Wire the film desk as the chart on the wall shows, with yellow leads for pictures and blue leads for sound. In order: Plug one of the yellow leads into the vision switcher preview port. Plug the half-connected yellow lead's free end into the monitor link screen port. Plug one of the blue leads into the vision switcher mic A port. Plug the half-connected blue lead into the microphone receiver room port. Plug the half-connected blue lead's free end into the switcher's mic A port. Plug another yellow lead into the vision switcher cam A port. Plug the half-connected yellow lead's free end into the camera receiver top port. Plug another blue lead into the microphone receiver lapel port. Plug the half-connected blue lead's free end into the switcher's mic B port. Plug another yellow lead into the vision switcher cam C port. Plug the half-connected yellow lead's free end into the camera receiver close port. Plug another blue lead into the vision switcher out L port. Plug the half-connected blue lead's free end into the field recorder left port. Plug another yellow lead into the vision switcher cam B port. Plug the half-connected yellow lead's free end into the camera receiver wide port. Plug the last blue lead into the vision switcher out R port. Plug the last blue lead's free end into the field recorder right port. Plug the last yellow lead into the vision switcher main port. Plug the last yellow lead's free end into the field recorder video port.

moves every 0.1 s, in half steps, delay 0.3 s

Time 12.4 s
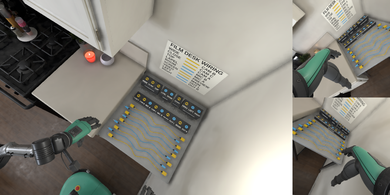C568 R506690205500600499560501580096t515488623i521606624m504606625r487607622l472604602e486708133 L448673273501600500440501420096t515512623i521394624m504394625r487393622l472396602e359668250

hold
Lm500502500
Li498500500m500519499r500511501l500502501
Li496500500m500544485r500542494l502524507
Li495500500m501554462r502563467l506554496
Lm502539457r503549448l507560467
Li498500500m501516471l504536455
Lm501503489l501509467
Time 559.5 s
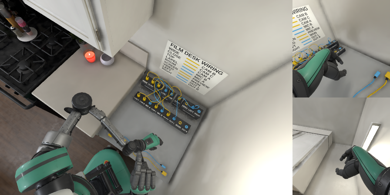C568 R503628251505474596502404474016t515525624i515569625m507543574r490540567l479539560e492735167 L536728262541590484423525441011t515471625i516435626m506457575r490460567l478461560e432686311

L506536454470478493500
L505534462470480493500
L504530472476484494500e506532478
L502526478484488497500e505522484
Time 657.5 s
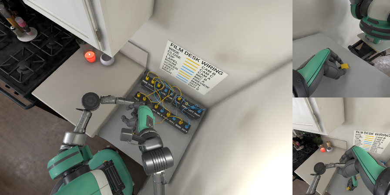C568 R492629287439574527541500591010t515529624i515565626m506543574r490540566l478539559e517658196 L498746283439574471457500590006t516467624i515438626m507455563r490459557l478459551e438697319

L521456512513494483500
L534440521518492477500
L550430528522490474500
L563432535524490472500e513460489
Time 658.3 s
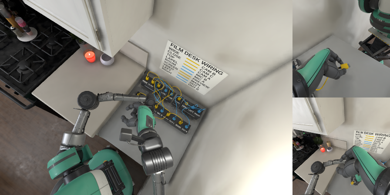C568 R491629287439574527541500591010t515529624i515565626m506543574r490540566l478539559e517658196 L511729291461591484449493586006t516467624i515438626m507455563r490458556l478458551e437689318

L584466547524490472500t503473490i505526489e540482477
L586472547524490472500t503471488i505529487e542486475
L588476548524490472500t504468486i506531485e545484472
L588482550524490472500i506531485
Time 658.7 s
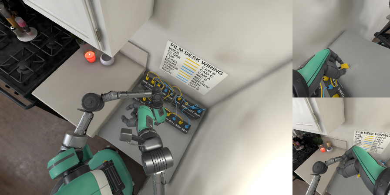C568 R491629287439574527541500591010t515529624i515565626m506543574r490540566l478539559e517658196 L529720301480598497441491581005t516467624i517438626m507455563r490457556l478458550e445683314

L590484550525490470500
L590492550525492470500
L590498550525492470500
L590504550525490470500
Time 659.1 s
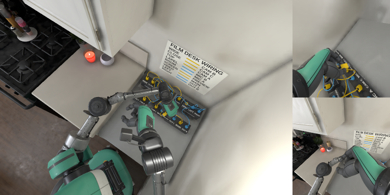C568 R491629287439574527541500591010t515529624i515565626m506543574r490540566l478539559e517658196 L549715312499599513434490574005t516467624i515438625m507455563r490457556l478458550e455680308

L588510548524490472500
L583516545524490472500
L575522538525490470500
L565530534525490470500e510520495
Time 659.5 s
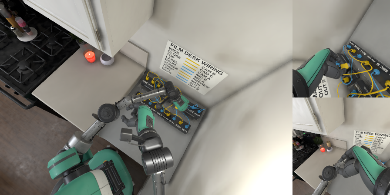C568 R492629287439574527541500591010t515529624i515565626m506543574r490540566l478539559e517658196 L568714324518594530427492568005t516467624i516438626m507455563r490457556l478458550e466683301

L554534531524490472500
L542538526524490472500
L531540515520494476500
L519540508514496481500
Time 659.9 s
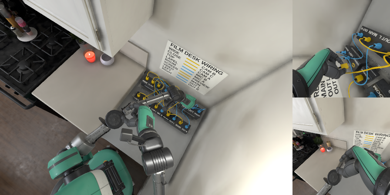C568 R492629287439574527541500591010t515529624i515565626m506543574r490540566l478539559e517658196 L582717331531584545421496562005t516467624i516438626m507455563r490457556l478458550e474688295

L512534505509498489500t503472488i505529487
L506524502t502480493i503521492r500499499
L502514500t501486496i502515495m500500499
Lt501485495
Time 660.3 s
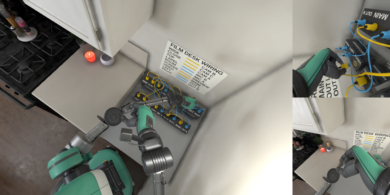C568 R491629287439574527541500591010t515529624i515565626m506543574r490540566l478539559e517658196 L590725336541570559418501557005t517467624i516438626m507455563r490457556l478458550e471691299

hold
Lm500500501
hold
hold
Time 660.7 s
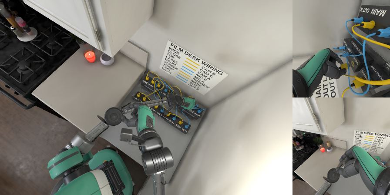C568 R492629287439574527541500591010t515529624i515565626m506543574r490540566l478539559e517658196 L590728336542568559418501557006t517467625i515438626m507455562r490456555l478458550e471693300

L495504492506504502500
L489506485510510503500
L491506489508508503500
L496506498
hold
L500504498
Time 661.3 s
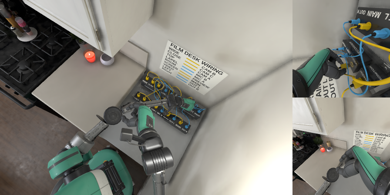C568 R492629287439574527541500591010t515529624i515565626m506543574r490540566l478539559e517658196 L589728335543567561420498559006t517467625i515438626m507455563r490456555l478458550e469692301

hold
hold
hold
hold
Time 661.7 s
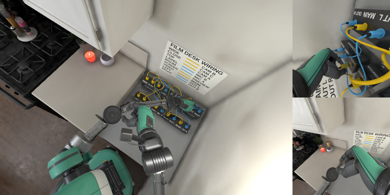C568 R492629287439574527541500591010t515529624i515565626m506543574r490540566l478539559e517658196 L589730334544566561420497560006t517467625i515438626m507455563r490456555l478458550e469692302

hold
L498500500497498492500
L498500500493496483500
L498502502
L500504500
L500504500
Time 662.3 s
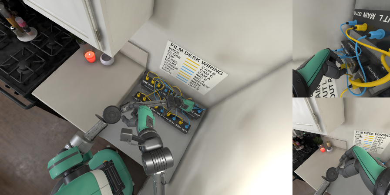C568 R492629287439574527541500591010t515529624i515565626m506543574r490540566l478539559e517658196 L589730334544566561420498560006t517467625i515438626m507455563r490456555l478458550e468692302

L498502500
L496500502
L496500502
L498500502502500502500
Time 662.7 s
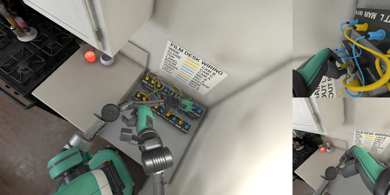C568 R491629287439574527541500591010t515529624i515565626m506543574r490540566l478539559e517658196 L589730335547565560419505559006t517467625i515438626m507455563r490456555l478458550e466692304

L500502500504500504500
L502502498503500506500
L502502498503500506500
L502504500504500504500
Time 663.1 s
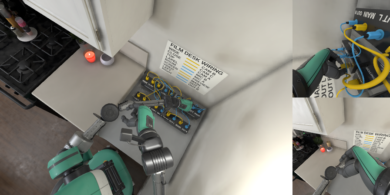C568 R491629287439574527541500591010t515529624i515565626m506543574r490540566l478539559e517658196 L588731335547565560419504559006t517467625i515438626m507455563r490456555l478458550e466692304

L500506500504500504500
Lt500481493i503519493
Lt501477492i504522492
L500504502t502475490i505525490
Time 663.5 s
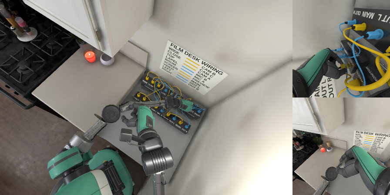C568 R491629287439574527541500591010t515529624i515565626m506543574r490540566l478539559e517658196 L589731335545565562419500559006t516467625i515438626m507455563r490456555l478458550e467692303

Lt503472488i505528488
Lt503469487i506531486
Lt503468486i506532485
hold
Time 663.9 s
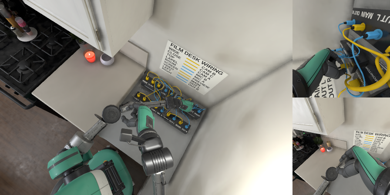C568 R491629287439574527541500591010t515529624i515565626m506543574r490540566l478539559e517658196 L589731334544565562419498559005t515467624i515438626m507455563r490456555l478458550e468692303

L498506502500494500500t504468485
L498508504500490500500e502486494
L496510504500498502500e500494498
L496512506500506502500
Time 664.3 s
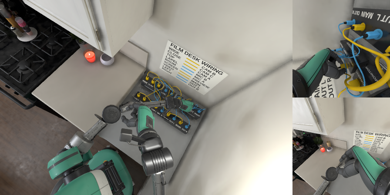C568 R491629287439574527541500591010t515529624i515565626m506543574r490540566l478539559e517658196 L589731334544565562419498559005t515466624i516438626m507455563r490456555l478458550e468692303

L496514506500496502500
L498516506500484502500
L498518506500490502500
L495518508500502502500
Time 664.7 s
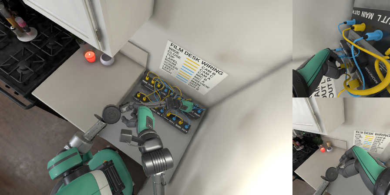C568 R491629287439574527541500591010t515529624i515565626m506543574r490540566l478539559e517658196 L588731334543565563419498558004t515465624i516437626m507455563r490456555l478458550e468691302

L495518510e495520510
L495518510
L495518510500500502500
hold
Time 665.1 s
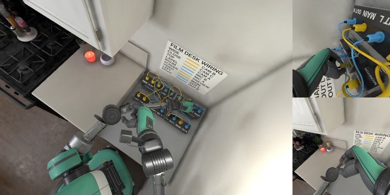C568 R491629286439574527541500591010t515529624i515565626m506543574r490540566l478539559e517658196 L588732334541564565416499554004t515465624i515437626m507455563r490456555l478458550e468689302

hold
hold
L498510506
L500506502t504470486r500501500l500500501
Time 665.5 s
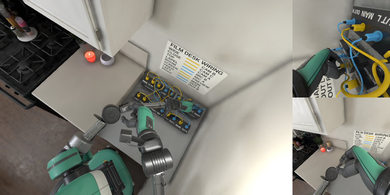C568 R491629287439574527541500591010t515529624i515565626m506543574r490540566l478539559e517658196 L588732334542564564417499555004t514465624i515436626m507455563r490456555l478458550e467690303

L500504502t503478491i504526489m500500502r500502502l501501502
Lt501495498i501510497m500501505r500504504l501501503
Lt500508501i494499499m500502508r500501506l501502507
Lt502514502i489492500m500499507r500501504l500501504
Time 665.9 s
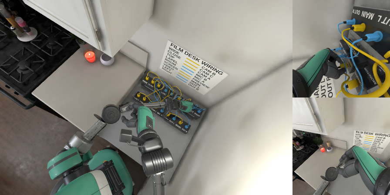C568 R491629287439574527541500591010t515529624i515565626m506543574r490540566l478539559e517658196 L588732334542564564417499555004t515465624i515437626m507455563r490457555l478458550e467690302

Lt501513502i495491500m500500506
Lt500506501i497494500r500500502l500500502
Lt500503500i499499500r500500502
Li500501500r500500502
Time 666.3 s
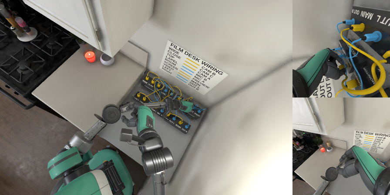C568 R491629287439574527541500591010t515529624i515565626m506543574r490540566l478539559e517658196 L588733335541565564416498555008t515469624i516436625m507456571r490459561l478460556e467690302

L502492498498500500500t500501500r500500502l501500501
L504484498r500500502
L504480500496500500500t500499500r500500502l500501501
L502480500l500501501
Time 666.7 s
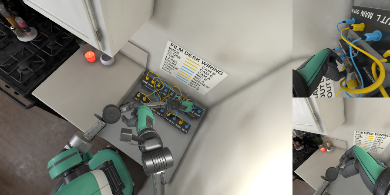C568 R491629287439574527541500591010t515529624i515565626m506543574r490540566l478539559e517658196 L588733335541565564416498555016t515475624i515432625m507456574r490460564l478460558e468690302

L502482500496500498500
L502484500t500499500
hold
hold
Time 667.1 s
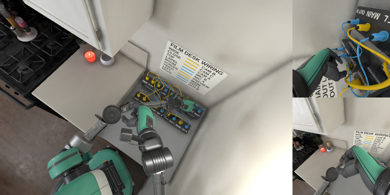C568 R491629287439574527541500591010t515529624i515565626m506543574r490540566l478539559e517658196 L589729335541566563416500555015t515475624i515432625m507456574r490460566l478461559e468690302

hold
L504502502504494504500
L507506507507490509500
L511508507511490509500
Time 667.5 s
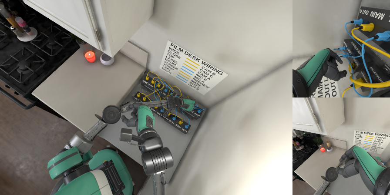C568 R491629287439574527541500591010t515529624i515565626m506543574r490540566l478539559e517658196 L589727335542566562416501555014t515474624i515432625m507456574r490460566l479461560e468690302

L511514507511490509500
L509518507511488511500
L508518505511490509500
L504516502508494505500
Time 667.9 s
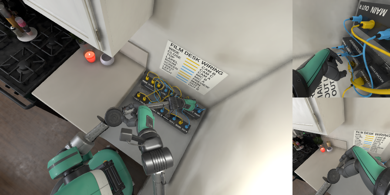C568 R491629287439574527541500591010t515529624i515565626m506543574r490540566l478539559e517658196 L590728336536566566414496551014t515474624i515432625m507456574r490460566l479461560e472690298

L502514502
L500510502
L500506500
hold
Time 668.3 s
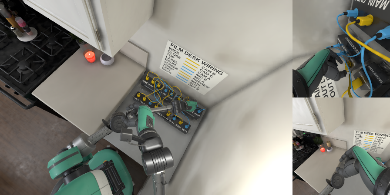C568 R492629287439574527541500591010t515529624i515565626m506543574r490540566l478539559e517658196 L592732337527563573411486544014t515474624i515433625m507456574r490460566l479461560e478693292

hold
L500500500
hold
hold
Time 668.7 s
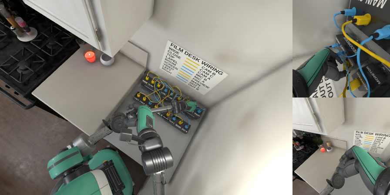C568 R491629287439574527541500591010t515529624i515565626m506543574r490540566l478539559e517658196 L592734338526562573411486544014t515474624i515433625m507456574r490460566l479461560e478694292

L500504498502500504500
L500508498503500506500
L502508498
L500506500502500502500
L500502500i500499500
hold
